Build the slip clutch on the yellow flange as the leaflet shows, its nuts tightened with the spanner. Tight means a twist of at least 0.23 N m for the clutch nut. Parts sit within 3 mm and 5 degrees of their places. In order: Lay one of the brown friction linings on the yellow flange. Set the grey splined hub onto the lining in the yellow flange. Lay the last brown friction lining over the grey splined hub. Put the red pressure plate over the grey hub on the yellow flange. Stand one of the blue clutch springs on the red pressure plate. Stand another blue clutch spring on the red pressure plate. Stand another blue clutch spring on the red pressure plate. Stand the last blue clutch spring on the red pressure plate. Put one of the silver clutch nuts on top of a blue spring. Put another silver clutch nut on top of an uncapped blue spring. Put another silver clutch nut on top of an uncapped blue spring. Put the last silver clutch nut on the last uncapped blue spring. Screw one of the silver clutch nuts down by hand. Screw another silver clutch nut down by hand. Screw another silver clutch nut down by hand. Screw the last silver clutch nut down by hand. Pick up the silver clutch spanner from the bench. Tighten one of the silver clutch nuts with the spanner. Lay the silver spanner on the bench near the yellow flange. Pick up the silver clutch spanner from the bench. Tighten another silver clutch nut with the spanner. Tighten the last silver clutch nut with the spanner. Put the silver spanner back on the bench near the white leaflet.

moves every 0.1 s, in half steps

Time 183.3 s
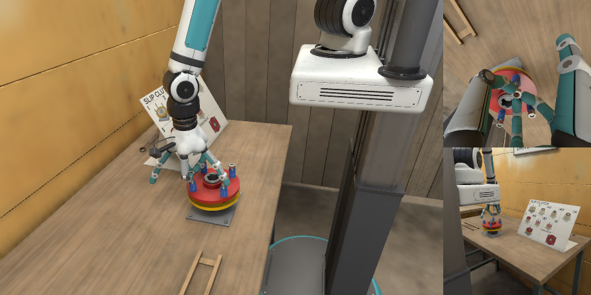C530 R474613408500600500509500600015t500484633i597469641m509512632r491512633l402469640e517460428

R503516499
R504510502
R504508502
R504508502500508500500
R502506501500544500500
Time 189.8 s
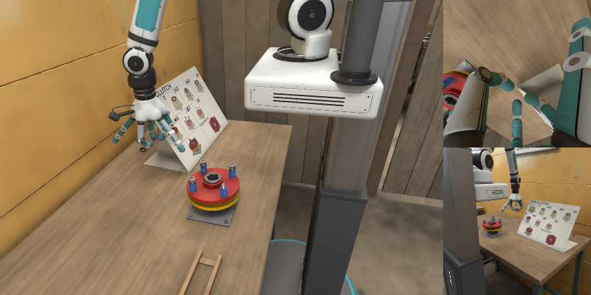C530 R443604443500600500528500596027t500479633i613463629m513517632r487518633l388463630e493452446

R520446543500464500500
R518434555500454500500
R514426567500448500500
R507426576500448500500
R498430583501448498500
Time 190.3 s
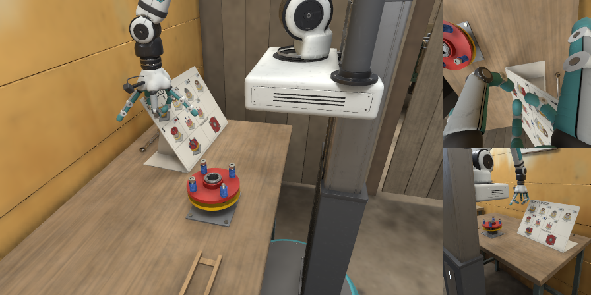C530 R446587459499600500485500599027t500479633i613463629m513517632r487518633l388463630e507442454

R489436587501450498500
R481444590500452500500
R476452594500454500500
R473460597501456498500
R469472599503458499500
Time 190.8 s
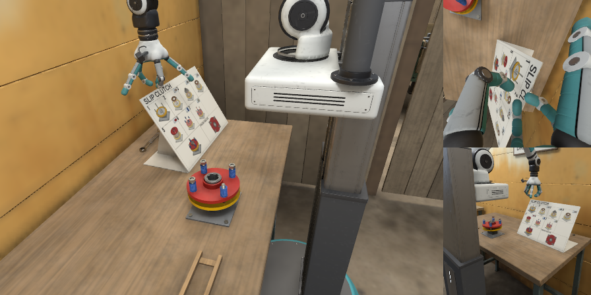C530 R440572484500600499444501583027t500479633i613463629m513517632r487518633l388463630e512440462

R466484600502460501500
R466496600500462500500
R466506600500466500500
R466518597502470501500
R467530596502472501500
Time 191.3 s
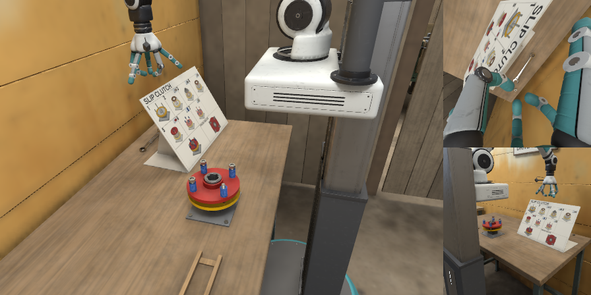C530 R430573511500600499419501559027t500479633i613463629m513517632r487518633l388463630e503449474

R470542593502474501500
R475550589502476501500
R480560583502480501500
R483568577502482501500
R489576571501484503500
